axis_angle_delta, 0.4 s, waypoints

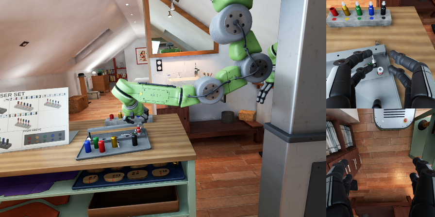R 356 -155 128, 0 0 -100, 0 100 0, 126, tips 18 -74 147, 18 74 147, -18 74 147, -18 -74 147. L 276 568 103, 74 -4 -67, -5 -100 0, 33, tips 18 24 146, 18 -25 146, -18 -25 146, -18 25 146. Base. Camera -585 448 369, 97 -1 -25, -3 -100 -7

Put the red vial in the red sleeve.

right position: 0.0 0.0 0.0; rotation: 0.93 0.36 0.02 0.1
left position: 0.1 0.0 -2.8; index: 0.0 0.0 0.0; middle: 0.0 0.0 0.0; ring: 0.0 0.1 0.0
base: 0.0 0.0 0.0
